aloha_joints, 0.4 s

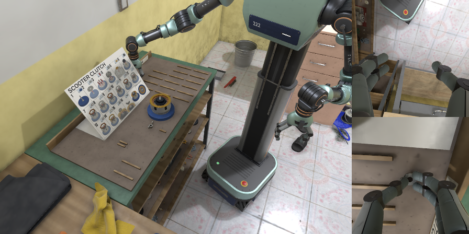R joints 17 45 42 45 -72 31, 403 -649 36, 0 -1 -100, 44 -90 1, 6, tips 0 -12 146, 12 11 147, -12 11 147. L joints -21 21 136 21 -112 -43, 289 277 159, 0 0 -100, -51 86 -1, 78, tips 0 48 145, 12 -47 147, -12 -47 147. Torso joints 891. Base. Camera 1072 423 940, -48 -51 -71, -72 69 -1
[-0.359, 0.361, 2.369, 0.370, -1.957, -0.758, 0.62, 0.000, 0.048, 0.145, 0.012, -0.047, 0.147, -0.012, -0.047, 0.147, 0.304, 0.793, 0.735, 0.788, -1.262, 0.535, 0.05, 0.000, -0.012, 0.146, 0.012, 0.011, 0.147, -0.012, 0.011, 0.147, 0.891, 0.000, 0.000, 0.000]

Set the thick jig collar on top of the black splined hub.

[-0.359, 0.362, 2.369, 0.370, -1.956, -0.758, 0.62, 0.000, 0.048, 0.145, 0.012, -0.048, 0.147, -0.012, -0.048, 0.147, 0.061, 0.960, 1.034, 0.998, -1.319, 0.675, 0.00, 0.000, 0.003, 0.138, 0.012, -0.002, 0.142, -0.012, -0.003, 0.141, 0.891, 0.000, 0.000, 0.000]
